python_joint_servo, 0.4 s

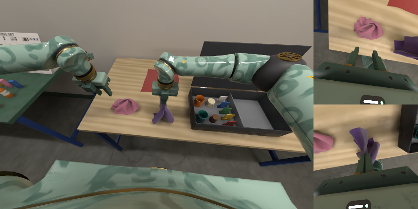R joints 91 11 -100 89 -123 96 49, 447 -3 173, 0 -1 -100, 1 -100 1, 2. L joints 107 64 -107 124 -125 90 34, 422 274 241, 19 -1 -98, -3 -100 1, 40. Torso joints 380. Base. Head 5 55. Camera 124 6 606, 57 5 -82, 9 -100 0
right.servo_j([1.592, 0.195, -1.737, 1.560, -2.147, 1.675, 0.856])
right.gripper.move(0.002)
left.servo_j([1.867, 1.109, -1.867, 2.170, -2.186, 1.575, 0.586])
left.gripper.move(0.040)
torso.move(0.380)
base.move(0.000, 0.000, 0.000)
head.move(0.086, 0.961)

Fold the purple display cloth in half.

right.servo_j([1.632, 0.206, -1.732, 1.581, -2.118, 1.691, 0.782])
right.gripper.move(0.005)
left.servo_j([1.844, 1.154, -1.856, 2.194, -2.155, 1.463, 0.383])
head.move(0.085, 0.960)
